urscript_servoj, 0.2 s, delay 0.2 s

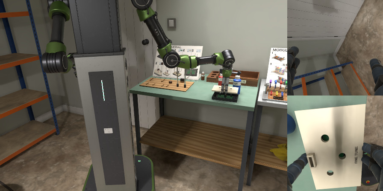R joints 88 18 75 36 -77 114, 162 -748 814, 0 1 -100, -91 42 1, 93, tips 0 -56 145, 12 54 147, -12 54 147. L joints 1 -50 137 1 -67 -2, 315 221 901, 87 0 -50, -50 0 -87, 126, tips 0 75 145, 12 -74 147, -12 -74 147. Torso joints 657. Base. Camera -1258 -238 1367, 93 3 -37, 1 -100 -6
servoj([1.5351, 0.3228, 1.3105, 0.6311, -1.3353, 1.9889]) # right
rq_move(67) # right
set_thumb([0.000, -0.056, 0.145]) # right
set_index([0.012, 0.054, 0.147]) # right
set_middle([-0.012, 0.054, 0.147]) # right
servoj([0.0250, -0.8706, 2.3920, 0.0111, -1.1727, -0.0294]) # left
rq_move(0) # left
set_thumb([0.000, 0.075, 0.145]) # left
set_index([0.012, -0.074, 0.147]) # left
set_middle([-0.012, -0.074, 0.147]) # left
set_torso([0.657])
set_base([0.000, 0.000, 0.0000])

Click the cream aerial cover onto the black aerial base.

servoj([1.5314, 0.3354, 1.2464, 0.6244, -1.2700, 1.9840]) # right
rq_move(97) # right
set_thumb([0.000, -0.009, 0.138]) # right
set_index([0.012, 0.016, 0.143]) # right
set_middle([-0.012, 0.015, 0.142]) # right
set_base([0.000, 0.000, 0.0002])
